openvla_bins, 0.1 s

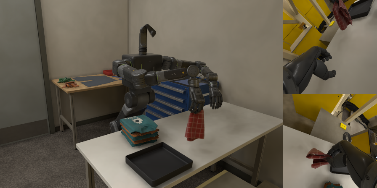R 313 93 1222, -12 84 53, 31 54 -78, 0, tips 16 45 122, 21 59 126, 4 57 125, -13 52 122, -28 54 109. L 515 89 1533, -1 98 21, -2 -21 98, 45, tips 15 -17 124, 21 -76 125, 4 -77 125, -12 -77 121, -28 -80 109. Base. Camera 1482, 2 -96 -29

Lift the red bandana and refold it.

134 129 131 128 133 128 0 128 128 128 128 128 128 128 128 128 128 128 128 128 128 128 128 128 128 128 128 128 119 128 128 128 128 128 128 128 128 128 128 128 128 128 128 128 128 128 128
